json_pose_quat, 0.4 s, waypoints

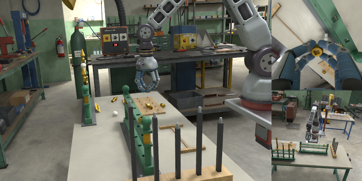R 765 -136 215, 0 0 -100, 80 -61 1, 4, tips 19 -9 145, 18 11 145, -18 14 146, -18 -13 146. Base. Camera 1014 917 505, -17 -95 -26, -98 20 -5
{"arm": {"position": [0.765, -0.136, 0.215], "rotation": [0.003, 0.896, 0.444, 0.000], "gripper": 0.004, "thumb": [0.019, -0.009, 0.145], "index": [0.018, 0.011, 0.145], "middle": [-0.018, 0.014, 0.146], "ring": [-0.018, -0.013, 0.146]}, "base": [0.000, 0.000, 0.000]}

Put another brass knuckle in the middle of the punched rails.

{"arm": {"position": [0.836, -0.046, 0.214], "rotation": [0.001, 0.840, 0.543, 0.002], "gripper": 0.000, "thumb": [0.018, -0.002, 0.141], "index": [0.018, -0.002, 0.140], "middle": [-0.018, 0.000, 0.139], "ring": [-0.018, 0.003, 0.139]}}
